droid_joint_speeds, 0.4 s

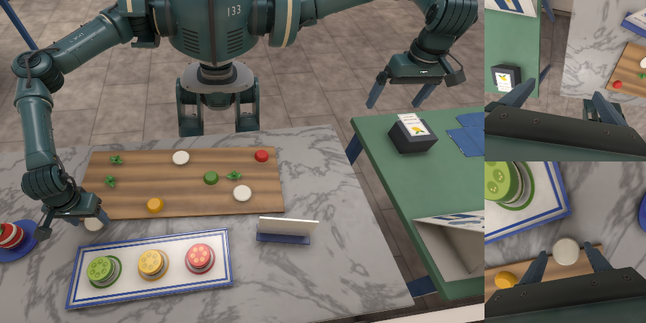R joints 85 44 -98 64 -88 79 21, 566 -350 898, -1 0 -100, -2 -100 0, 70. L joints -18 114 29 94 114 -97 15, 399 448 1149, 0 0 -100, 0 -100 0, 110. Torso joints 416. Base. Camera 870 27 1585, -57 6 -82, 6 100 3

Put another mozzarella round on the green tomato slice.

[-0.05, -0.02, 0.00, -0.04, -0.01, -0.05, -0.01, 0.36, 0.00, 0.00, 0.00, 0.00, 0.00, 0.00, 0.00, 0.00, 0.000, 0.000, 0.000, 0.000]
